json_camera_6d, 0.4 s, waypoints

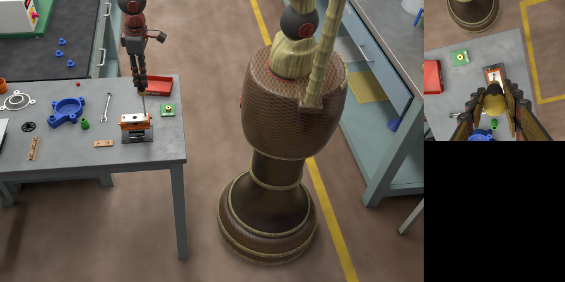R -234 -212 1337, -2 68 73, -9 73 -68, 31. Base. Camera 1974, 2 -67 -74
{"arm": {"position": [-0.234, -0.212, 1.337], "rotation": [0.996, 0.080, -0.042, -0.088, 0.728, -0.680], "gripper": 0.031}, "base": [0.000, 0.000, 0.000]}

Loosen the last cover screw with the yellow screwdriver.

{"arm": {"position": [-0.235, -0.212, 1.343], "rotation": [0.594, -0.588, 0.549, 0.804, 0.461, -0.375], "gripper": 0.000}, "base": [0.000, 0.000, 0.000]}
